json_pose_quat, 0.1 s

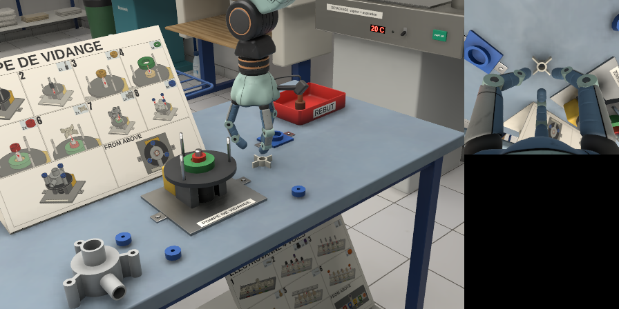R 514 114 51, -1 1 -100, -26 97 1, 40, tips 0 -28 147, 24 14 147, -24 14 147. Base. Camera -247 751 514, 72 -54 -44, -62 -78 -5
{"arm": {"position": [0.514, 0.114, 0.051], "rotation": [0.003, 0.131, -0.991, -0.003], "gripper": 0.040, "thumb": [0.000, -0.028, 0.147], "index": [0.024, 0.014, 0.147], "middle": [-0.024, 0.014, 0.147]}, "base": [0.000, 0.000, 0.000]}

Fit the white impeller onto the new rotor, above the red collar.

{"arm": {"position": [0.514, 0.114, 0.049], "rotation": [0.003, 0.129, -0.992, -0.004], "index": [0.024, 0.014, 0.146]}}
